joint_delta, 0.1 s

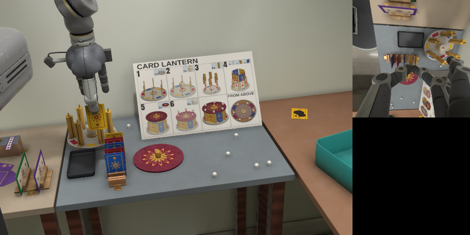R joints 14 49 6 117 -19 12 -11, 522 -64 192, 6 1 -100, 97 22 7, 0, tips 0 -11 175, 30 96 176, 0 9 177, -30 96 175. Torso joints 908. Camera -506 -407 688, 88 11 -46, 9 -99 -6

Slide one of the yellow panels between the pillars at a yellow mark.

R463523510419502565502500t500509496i500499500m500488494r500499501
